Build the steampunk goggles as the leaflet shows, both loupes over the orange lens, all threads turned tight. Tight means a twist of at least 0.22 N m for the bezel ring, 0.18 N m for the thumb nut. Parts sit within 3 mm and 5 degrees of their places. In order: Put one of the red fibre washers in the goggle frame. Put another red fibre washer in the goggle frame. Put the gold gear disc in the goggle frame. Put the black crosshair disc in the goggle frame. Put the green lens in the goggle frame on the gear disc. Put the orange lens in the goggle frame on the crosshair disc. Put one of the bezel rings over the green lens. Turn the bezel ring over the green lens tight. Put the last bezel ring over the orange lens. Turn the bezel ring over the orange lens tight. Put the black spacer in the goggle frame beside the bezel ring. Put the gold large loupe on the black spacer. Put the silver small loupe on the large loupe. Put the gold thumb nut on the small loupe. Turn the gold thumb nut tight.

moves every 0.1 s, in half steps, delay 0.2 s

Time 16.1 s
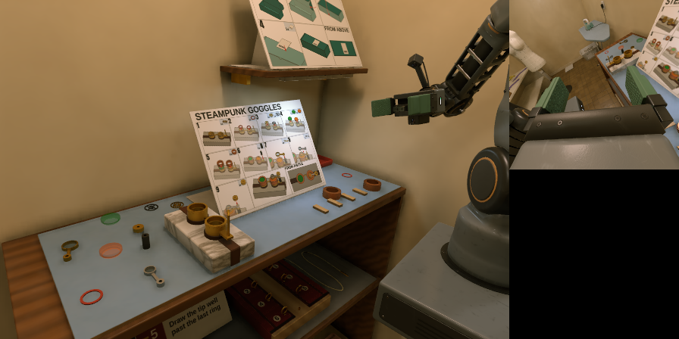C521 R575530426409506459461524589094e611472384

hold
B496500503
B486500510
B471499521
B457499531
B447498538
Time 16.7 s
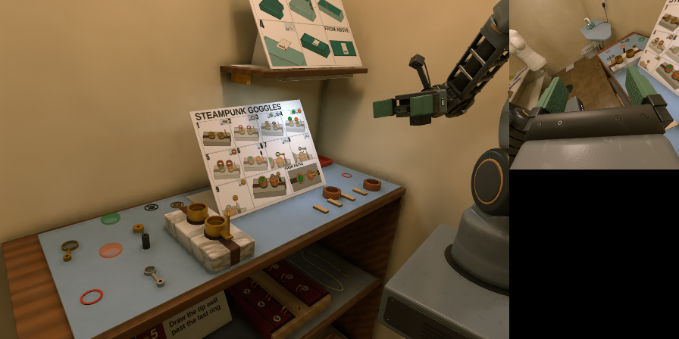C521 R577530421410506456459524588094e614472379

B440498542
R499500498 B438497545
B438497544
R500500500 B442498541
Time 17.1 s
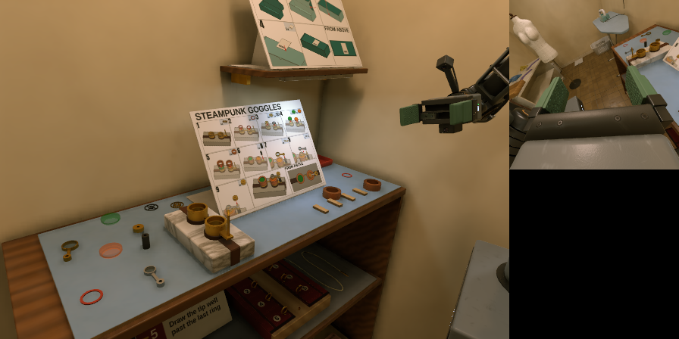C521 R587530399416506446449524582094e629472362

B450498533
B462499526
B476499517
R497500503 B491500507
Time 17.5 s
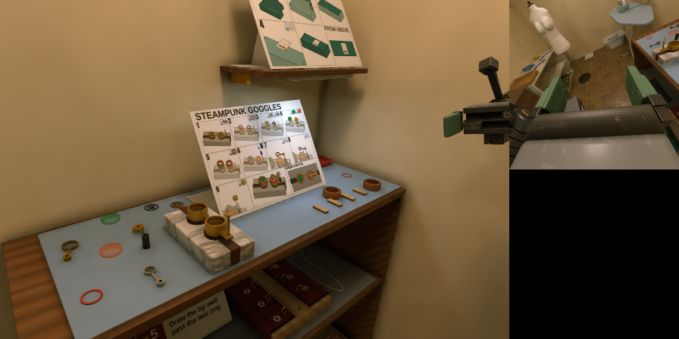C521 R599530381422506437440524577094e644472349

B507500509
B522500519
R495502502 B536501535
B548502549
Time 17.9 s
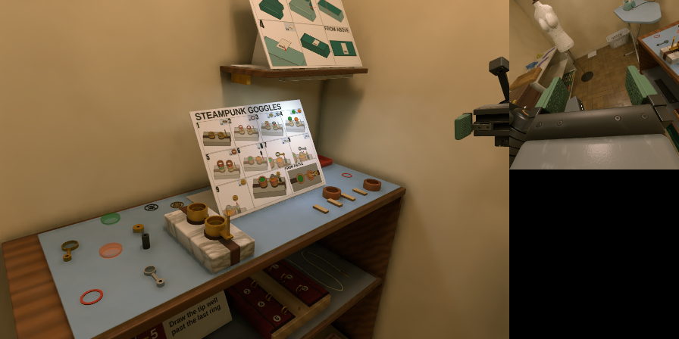C521 R596530380424506435438524575094e642472349

B557503557
B562503560
R499500498 B563504560
B561503557
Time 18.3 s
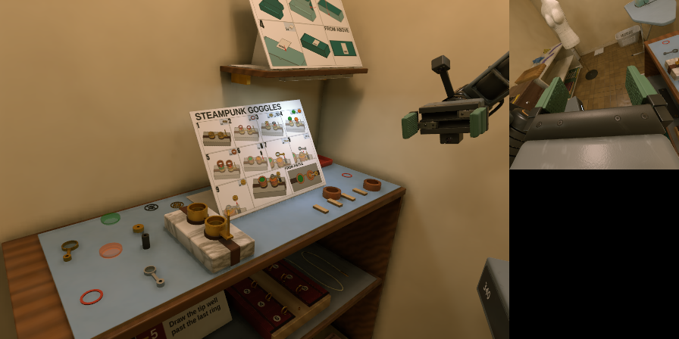C521 R564530380436506423426524563094e619472356

B554503550
B544502540
B532501530
B517501514
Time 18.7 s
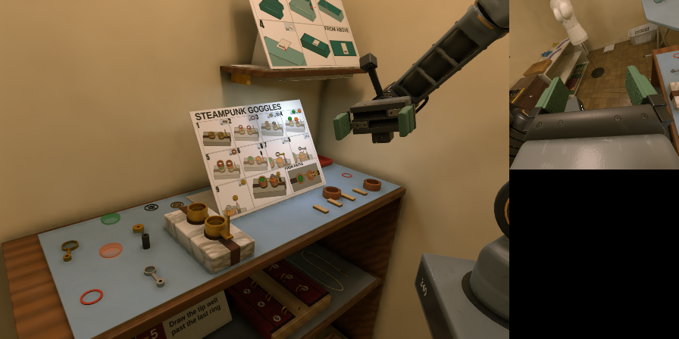C521 R541530375447506415418524553094e595472360

R503500503 B507500500
B504500487
B507500473
B511500461
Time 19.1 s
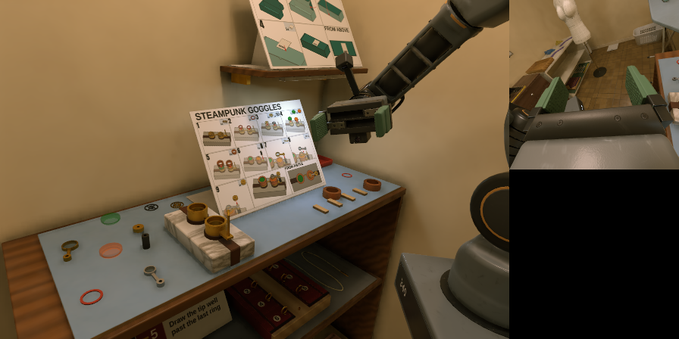C521 R536530376447506415418524552094e589472361

B516500450
B519499440
B522499431
R501500502 B523499425
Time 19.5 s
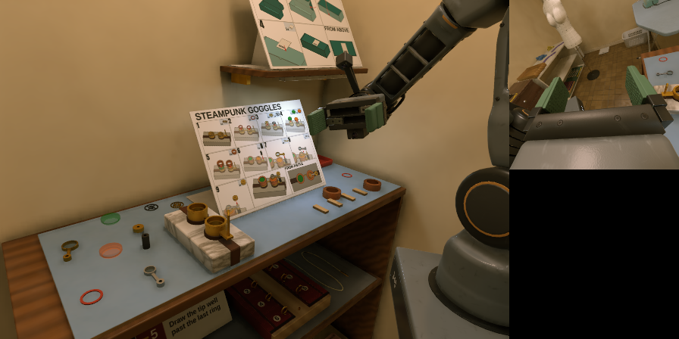C521 R534530387437506422425524562094e586472365

B525498422
B526498418
B526498419
B525498422
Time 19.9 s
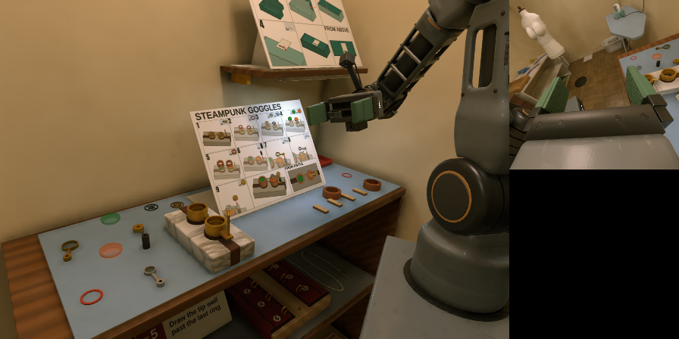C521 R536530408420506440443524579094e581472373

B524498426
B522499433
B519499442
B515499452
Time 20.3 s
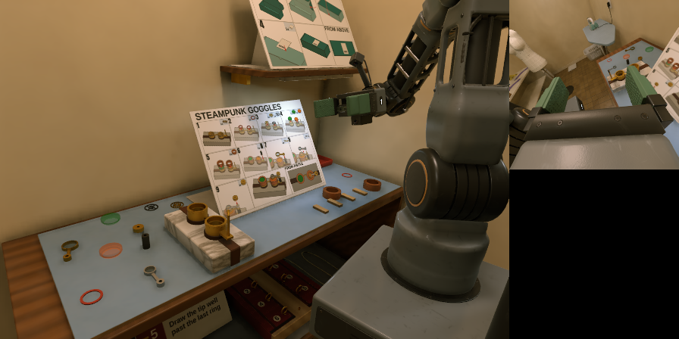C521 R541530423410506456459524588094e578472382

B512499463
B508500476
B504500489
R499498498
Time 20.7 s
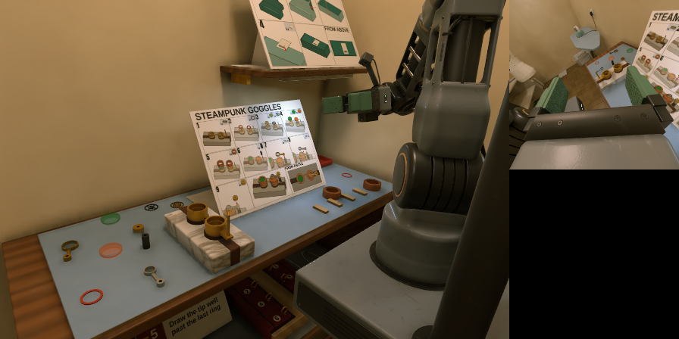C521 R546530432406506467469524592094e578472386

hold
R497500499
hold
R500500500
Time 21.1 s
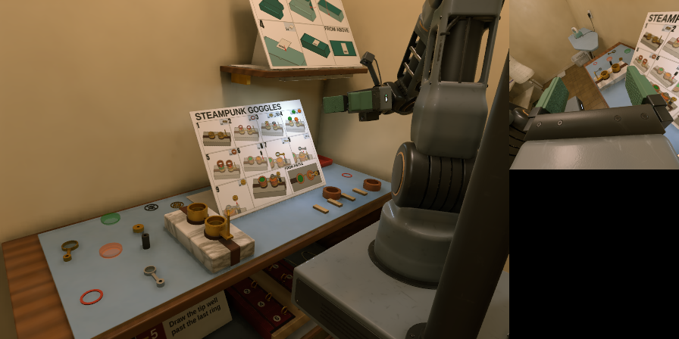C521 R546530432406506467470524592094e578472386

hold
hold
R500512515500512496460
R503528536500524491460
R511548568501538484460
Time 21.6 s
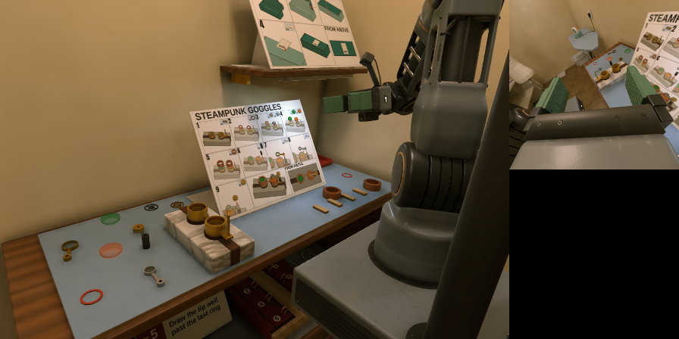C521 R546531433405507470472524593094e578472386

R522564591503548477500
R534576608501548473461
R542580613500546471500
R548582615499542470500
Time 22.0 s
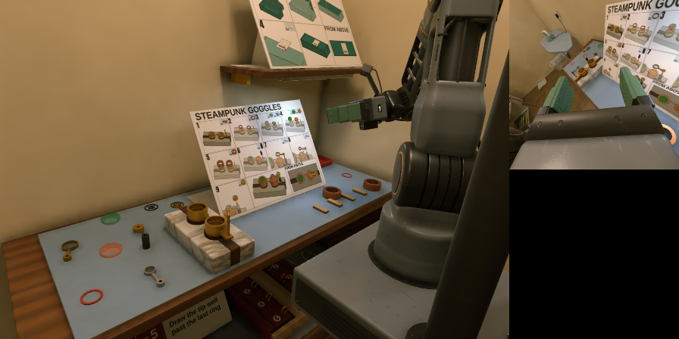C521 R550543450402521499504525597067e580473393

R549582614499540470500
R551582613498538472500
R551580613498538472500
R553580612498538470500
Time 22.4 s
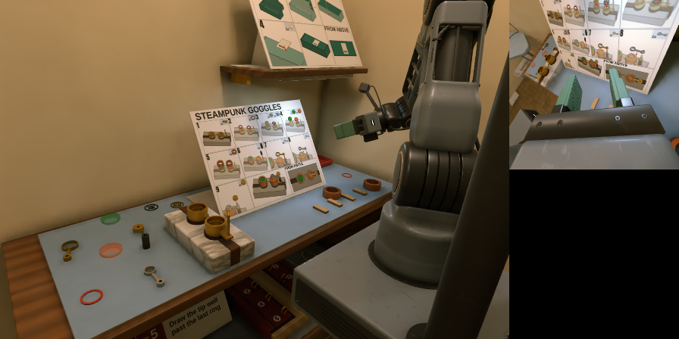C521 R561562476414543527539522589046e585479406

R552578610497538469500
R555578611495538469500
R557578610497536469500
R555574602497534469500
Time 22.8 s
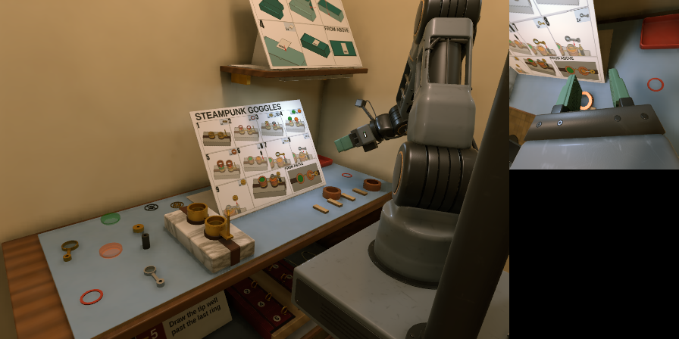C521 R571577496431558543562515577046e588487419

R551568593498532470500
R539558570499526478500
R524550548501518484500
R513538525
